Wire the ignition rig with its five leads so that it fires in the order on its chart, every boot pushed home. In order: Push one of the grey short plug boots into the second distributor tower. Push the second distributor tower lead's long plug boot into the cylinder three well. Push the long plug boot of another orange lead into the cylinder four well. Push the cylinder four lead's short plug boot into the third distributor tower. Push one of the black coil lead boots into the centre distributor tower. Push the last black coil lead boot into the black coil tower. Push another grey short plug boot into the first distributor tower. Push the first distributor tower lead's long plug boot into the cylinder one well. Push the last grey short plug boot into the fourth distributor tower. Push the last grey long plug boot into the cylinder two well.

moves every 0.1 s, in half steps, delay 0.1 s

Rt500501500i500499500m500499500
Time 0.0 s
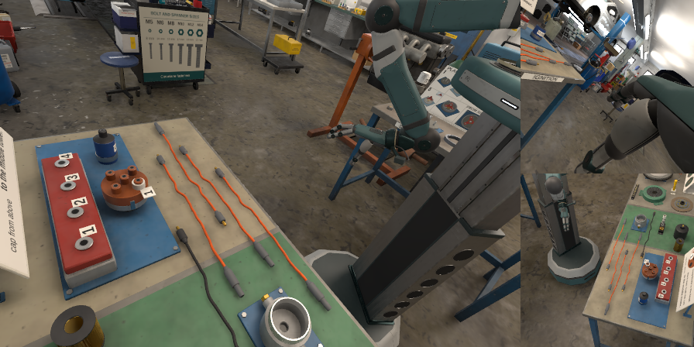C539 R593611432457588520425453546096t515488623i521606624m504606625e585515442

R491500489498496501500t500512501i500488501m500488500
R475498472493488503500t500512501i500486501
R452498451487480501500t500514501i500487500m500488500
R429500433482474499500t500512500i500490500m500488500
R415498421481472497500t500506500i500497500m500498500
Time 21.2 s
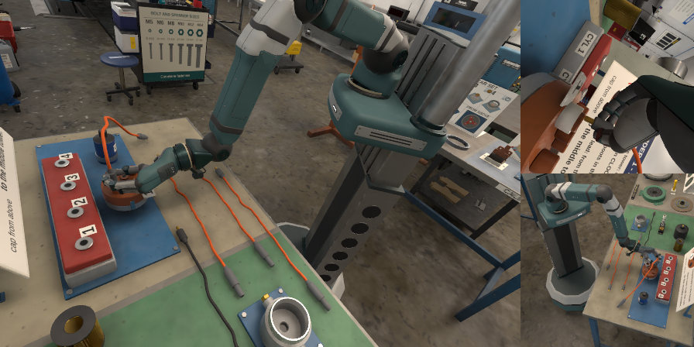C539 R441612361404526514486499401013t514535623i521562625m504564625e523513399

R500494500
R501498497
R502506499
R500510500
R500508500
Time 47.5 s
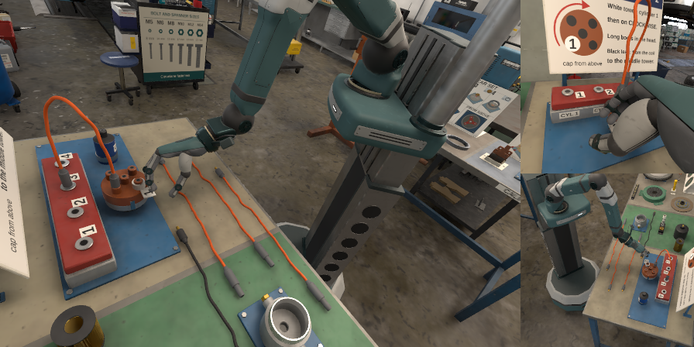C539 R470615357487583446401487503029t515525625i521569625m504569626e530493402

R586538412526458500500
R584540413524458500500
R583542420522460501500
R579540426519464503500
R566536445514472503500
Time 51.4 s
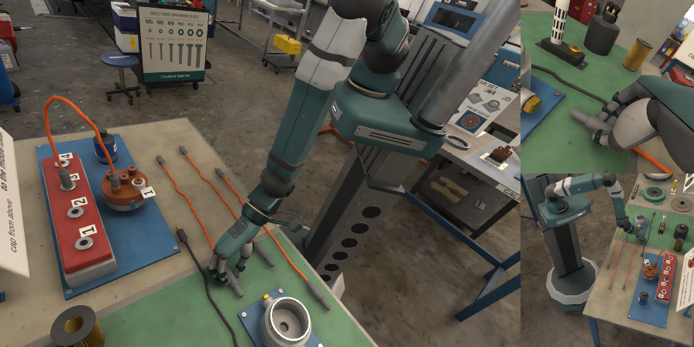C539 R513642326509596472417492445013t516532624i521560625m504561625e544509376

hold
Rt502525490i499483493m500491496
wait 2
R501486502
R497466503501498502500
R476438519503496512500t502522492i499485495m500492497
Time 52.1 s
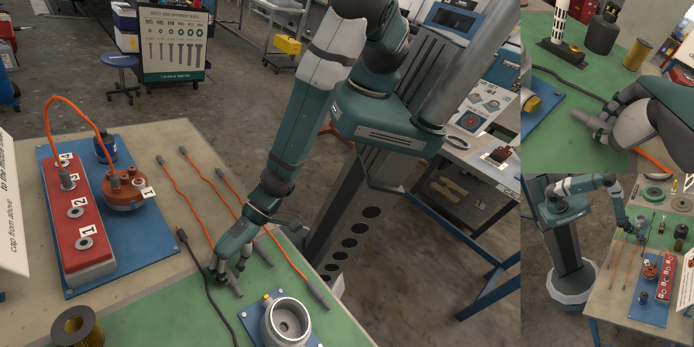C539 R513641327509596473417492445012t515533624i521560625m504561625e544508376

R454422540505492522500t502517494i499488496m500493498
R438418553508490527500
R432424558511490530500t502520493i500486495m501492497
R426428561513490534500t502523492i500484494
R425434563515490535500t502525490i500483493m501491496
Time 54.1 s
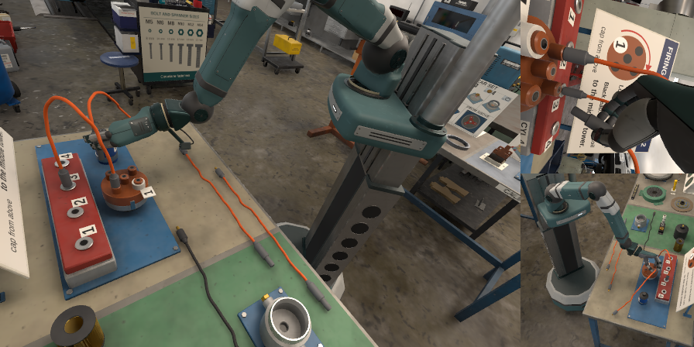C539 R424602379415547525464484408012t516533624i522560625m505561625e520503411

R408526503528496518500
R430526500521498513500
R454526498513498510500
R479518496506498504500
hold
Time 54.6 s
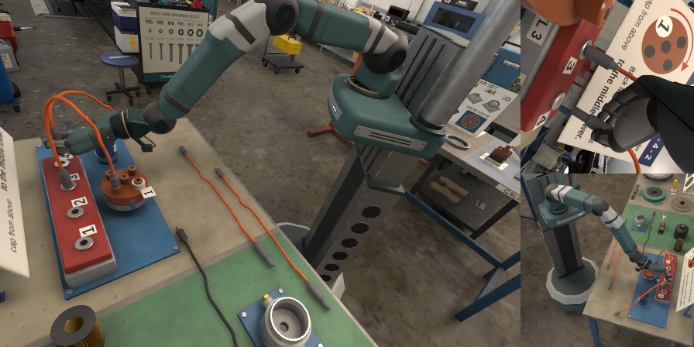C539 R402608381409528531468500405012t516533624i522560625m505561625e514524412

hold
Rt501518494i499488496m500493498
Rt501517494m500494497
Ri499488496
hold
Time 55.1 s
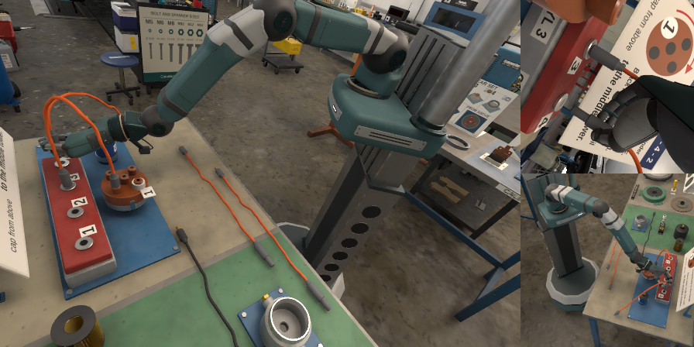C539 R401609380409528531468500405013t517533624i522561625m504561625e514526412

hold
hold
hold
hold
hold
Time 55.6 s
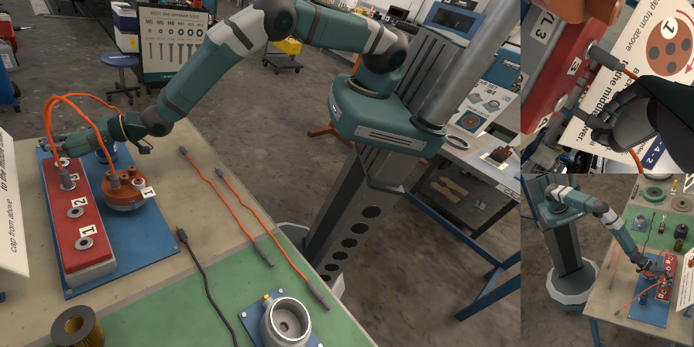C539 R402609380409528531468500405013t517533624i522561625m504561625e514526412

hold
hold
hold
hold
hold
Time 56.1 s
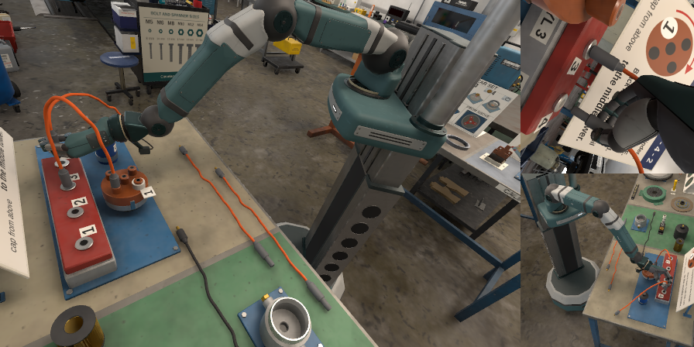C539 R402609380409528531468500405013t517533624i522561625m504561625e514526412

hold
R499512498505500496500t499517494m500494498
R497522499509498492500
R499520498
R500512500
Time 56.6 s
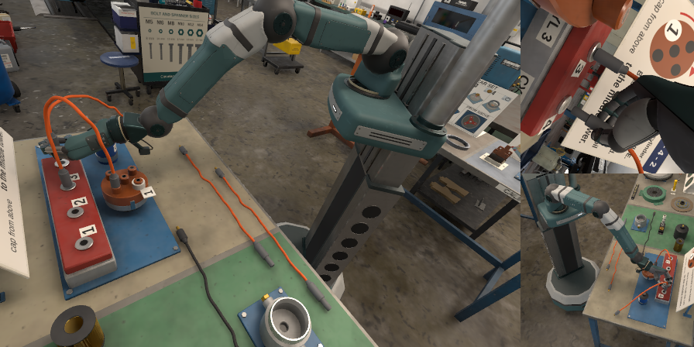C539 R401611380410530531469504405013t516533624i522561625m504561625e514527412

R502512499
R500512500
R500508500502500499500
hold
hold
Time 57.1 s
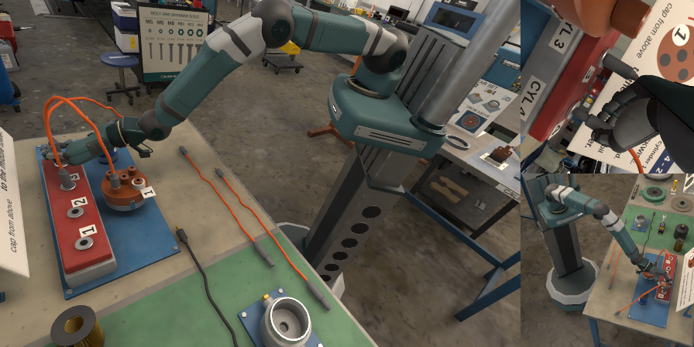C539 R401614380410530531469506405013t516533624i522561625m504561625e514529411

hold
hold
hold
R500508500
R501518502t500521492i499484494m500492496
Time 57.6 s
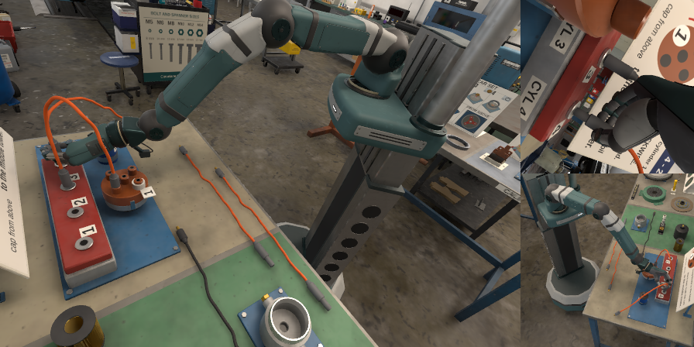C539 R401614380410530531469506405013t516533624i521561625m504561625e514529411

R501524502t500522491m500491496
R502526504t501525490i499482493m501490496
R502532506t503528488i498480491m501489495
R501534508t504531486i498478490m501488495
R501536508t504533485i499477490m500488495
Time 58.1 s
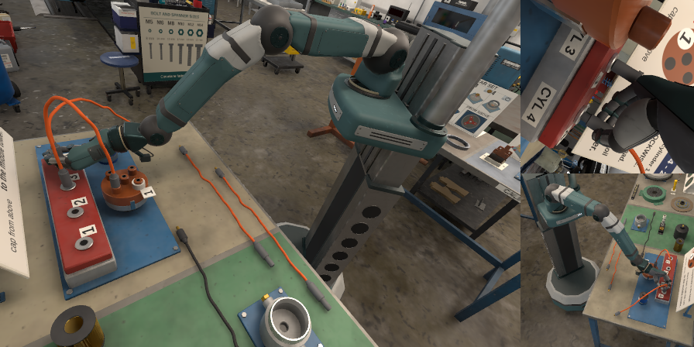C539 R401618380410529531469505405012t514533624i521560625m504560625e514533411

R501536508t506533485
R501536506t507534484
R496528506
hold
hold
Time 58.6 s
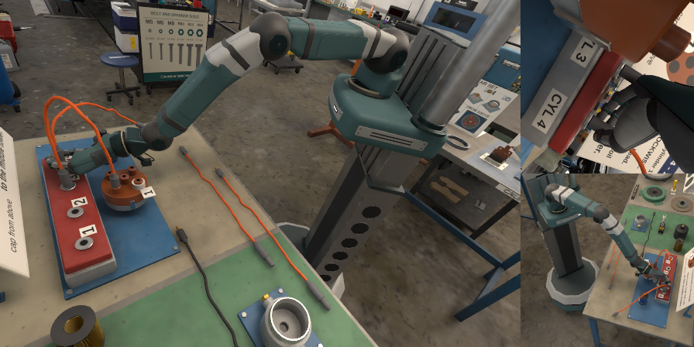C539 R402621380409529531469505405012t513533624i523560625m503560625e514537411

hold
R498514505501500497500t505526489i498483493m501491496
R499506503t501509497i499494498m500497499
R498502501500500500500t500499500i500501500m500501500
R502498499t500497500i500503500m500503500
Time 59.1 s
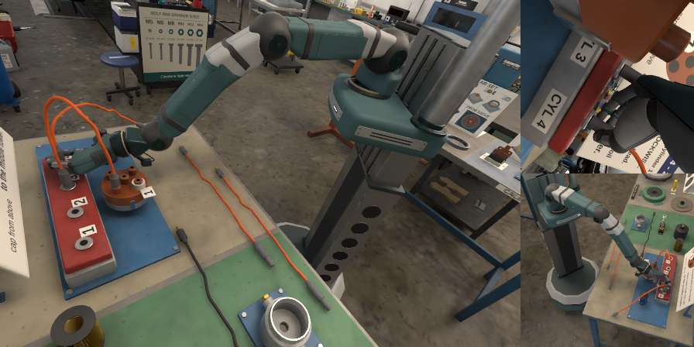C539 R402621380409529531469505405013t513533624i523561625m503561625e514536411

R513490499t500496500i501505500m500505500
R526480504499500498500t501492500i500508500m500508500
R546466530488506492500t502494501i499505500m501505500
R560458563474514485500
R558458593465524480500t501500500i499500500
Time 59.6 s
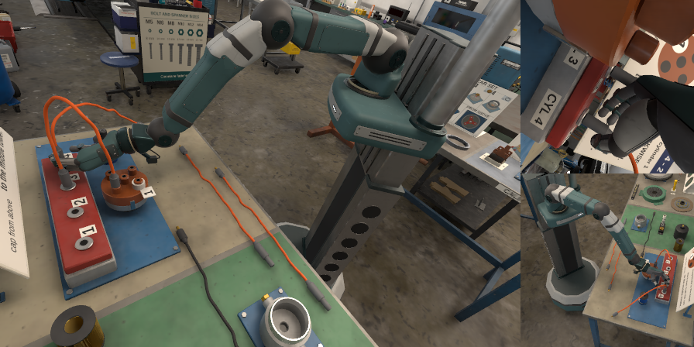C539 R407617382410532531468502405029t514525624i522569625m503569626e514527412

R550466609459530476500
R541472613455534476500
R535478611453536477500
R528486604454536479500
R520496596452538480500
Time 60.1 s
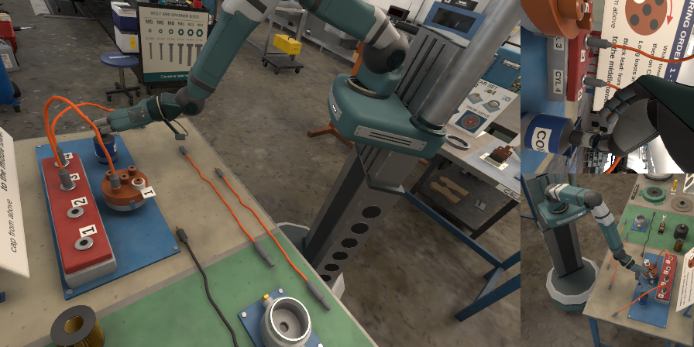C539 R421610406427559535444478420029t515525624i522569625m504569625e516505423

R509506586452538480500
R500512576453536481500
R497516573453536483500
R496516576454538485500
R495514579455540487500
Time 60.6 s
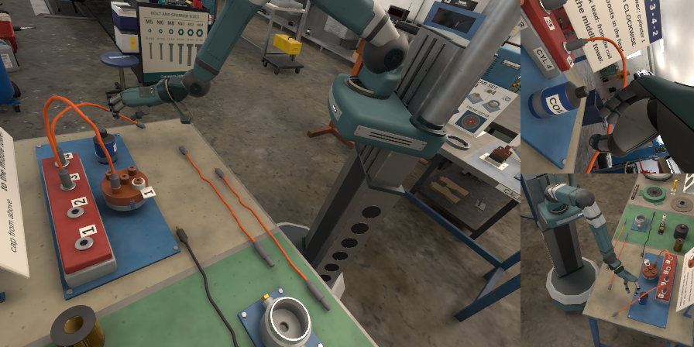C539 R424612426449583524418463456029t515525624i522569625m504569625e516501434

R494514581456540489500
R494516581456542489500
R494516581456542489500
R496516580457542491500
R496518580457542492500
